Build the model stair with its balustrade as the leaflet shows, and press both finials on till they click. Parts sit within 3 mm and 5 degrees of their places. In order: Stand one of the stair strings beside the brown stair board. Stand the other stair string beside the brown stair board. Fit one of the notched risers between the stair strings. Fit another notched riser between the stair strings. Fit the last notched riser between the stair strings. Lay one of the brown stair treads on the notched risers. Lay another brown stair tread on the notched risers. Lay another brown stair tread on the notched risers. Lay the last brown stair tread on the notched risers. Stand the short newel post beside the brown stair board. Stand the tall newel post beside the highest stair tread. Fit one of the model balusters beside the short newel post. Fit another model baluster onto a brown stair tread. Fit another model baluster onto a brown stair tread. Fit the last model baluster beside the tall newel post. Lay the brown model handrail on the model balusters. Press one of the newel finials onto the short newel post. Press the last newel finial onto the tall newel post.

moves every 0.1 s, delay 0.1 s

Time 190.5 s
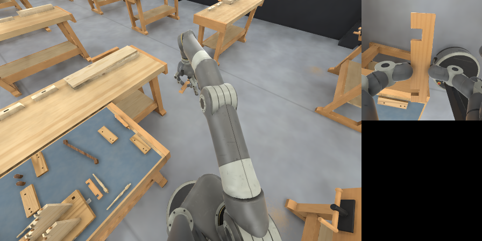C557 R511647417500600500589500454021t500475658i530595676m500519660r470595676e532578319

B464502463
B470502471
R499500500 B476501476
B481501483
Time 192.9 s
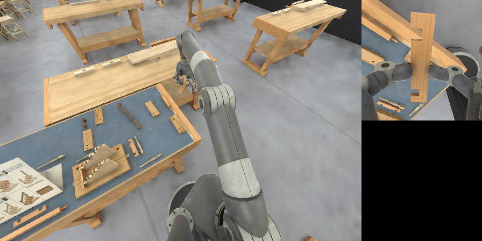C557 R509647417500600500589500455021t500475658i530595676m500519660r470595676e528579320

B499501583
R500500499 B499501583
B499501583
B499501582
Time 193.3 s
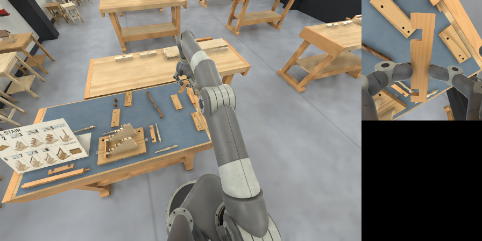C557 R509647416500600500589500455021t500475658i530595676m500519660r470595676e528578320

B499502581
B499502578
B498502576
B498502574
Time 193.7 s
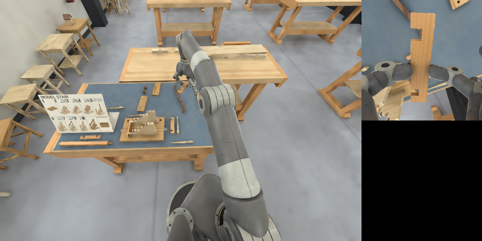C557 R509647416500600500589500455021t500475658i530595676m500519660r470595676e529578320

B499502571
B499502567
B498502561
R502499500 B498502556
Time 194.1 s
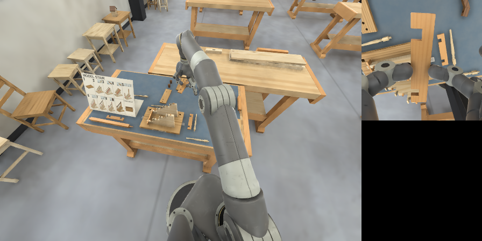C557 R509647416500600500589500455021t500475658i530595676m500519660r470595676e529578320

B498502552
R501500500 B498502547
B498502541
R501499500 B498502534
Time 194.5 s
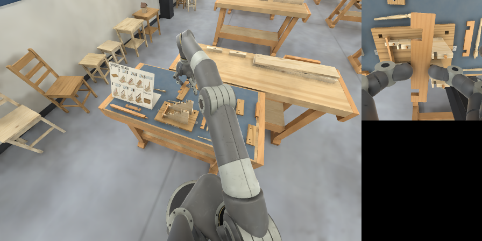C557 R509647416500600500589500455021t500475658i530595676m500519660r470595676e530578320

B498503528
R502500500 B499503522
B499503516
R502500500500501500500 B499503508
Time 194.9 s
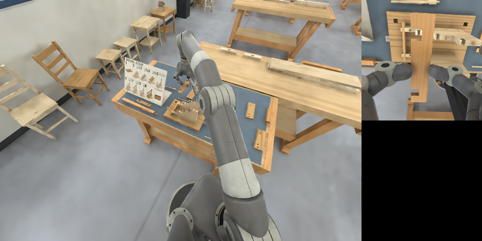C557 R510647416500600500589500455021t500475658i530595676m500519660r470595676e531578320

hold
hold
hold
hold
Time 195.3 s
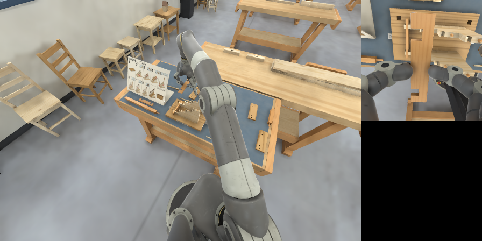C557 R510647417501600500589500454021t500475658i530595676m500519660r470595676e532578320

R501498498499502501500 B500500500
R502497495497504502500
R504495491495507504500
R506492487492511506500
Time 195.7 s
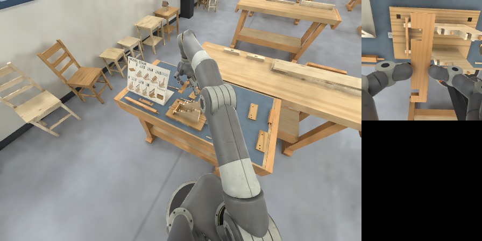C557 R510646415498600497587500450021t500475658i530595676m500519660r470595676e533578320

R507488483490515509500
R508486480488517510500
R508484478486518510500
R507483478486519510500
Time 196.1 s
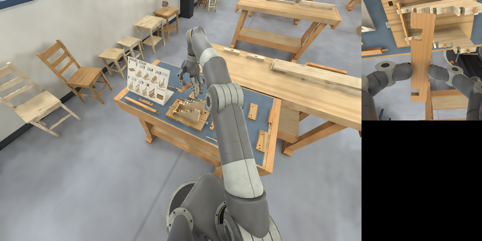C557 R513641407483597484572501431021t500475658i530595676m500519660r470595676e540576321

R506484479485520511500t500505497r500499500
R506487479485520511500
R506491480485520510500
R505495481484519510500
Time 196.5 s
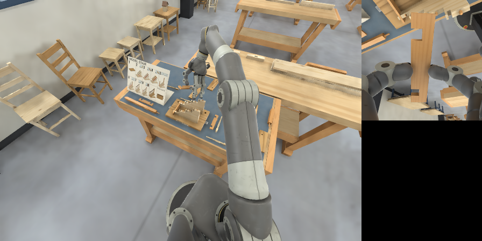C557 R515635398462588472548494413021t500475658i530595676m500519660r470594677e549569318

R504499483484519510500
R505503485485519509500
R505503487485519509500
R505502488485519509500
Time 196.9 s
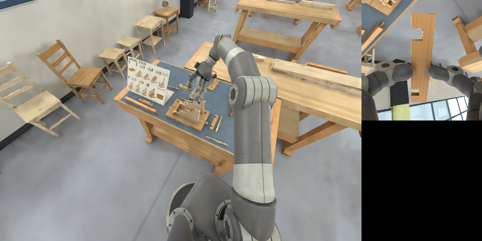C557 R517634391441574468523477405021t500475658i530595676m500520660r470594676e556565315

R506501490485518509500
R506500491485518509500
R507499493485518509500
R508498494485518509500
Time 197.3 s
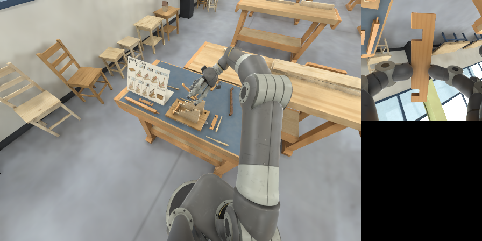C557 R519634387423558472500457410021t500475658i530595676m500520660r470594676e561562313

R508498495485517509500
R509497497486516508500
R509497498486516509500
R511498498485516510500
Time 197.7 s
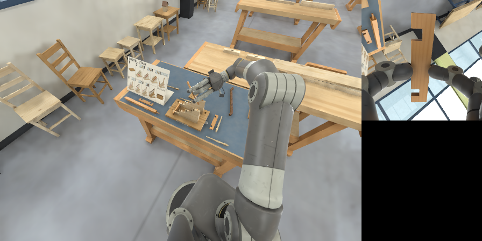C557 R522633385411542483485437424021t500475658i530595676m500520660r470594676e565559310

R514501500484517510500
R515505501484517510500
R516511501485517510500
R517517501485517511500
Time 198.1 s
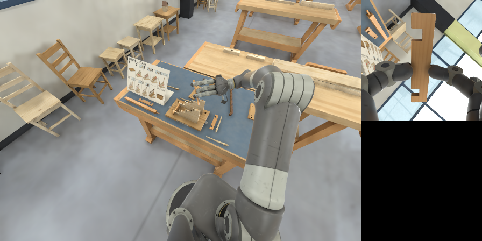C557 R528634386403525500479418447021t500475658i530595676m500520660r470594676e568560310

R519523502485517511500
R520527502485517512500
R522530502485517512500
R524532502486516512500e516519508
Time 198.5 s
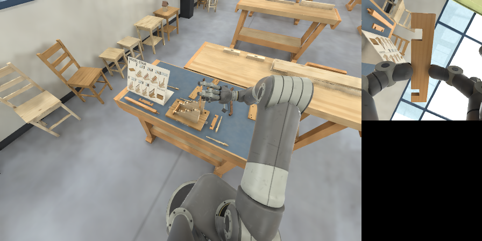C557 R537644387403510521484405473021t500475658i530595676m500520660r470594676e573566313

R521532503487515511500e515520508
R517531504488514510500
R508527506490511508500
R500523507493508506500
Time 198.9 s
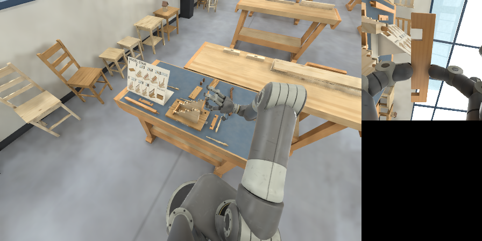C557 R545658390409501541497400495021t500475658i530595676m500520660r470594676e578575317

R492518508497505503500
R489512507499503501500
R490507505
R492503504
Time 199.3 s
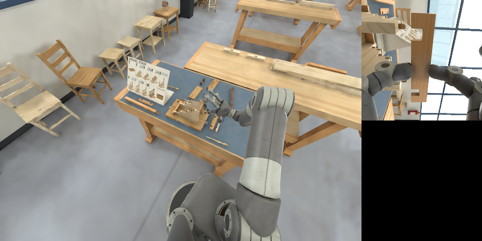C557 R542665393412498547502400499021t500475658i530595676m500520660r470594676e576580320

R496501502
hold
hold
hold
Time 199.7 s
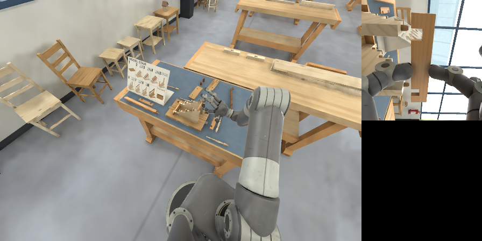C557 R540665394412499547501400499021t500475658i530595676m500520660r470594676e575580320

hold
R501502500500499499500
R501504500500498499500
R501505501
R502505501500498500500
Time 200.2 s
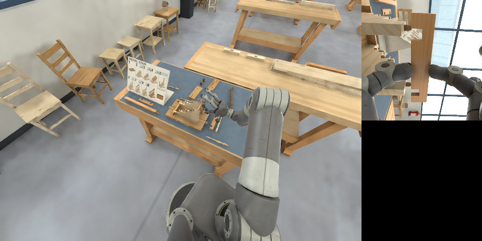C557 R541667394411499545500400500021t500475658i530595676m500520660r470594676e575582321

R501504500
R500504500
R500504500
R500503500
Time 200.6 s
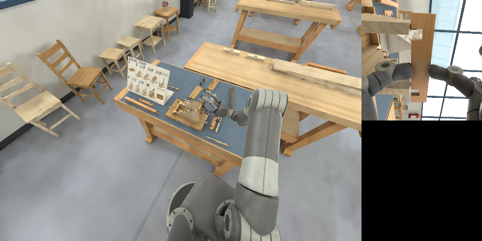C557 R541669394410499544500400500021t500475658i530595676m500520660r470594676e576584321

hold
R500501500
hold
hold
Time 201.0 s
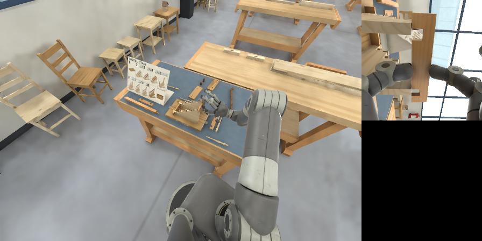C557 R541669394410499544501400500021t500476657i530595676m500520661r470594676e576584322

Rt500502499m500494498
Rt500501500m500498499
Rt500499500m500501500
Rt500497500m500502500
Rt500496500m500504500
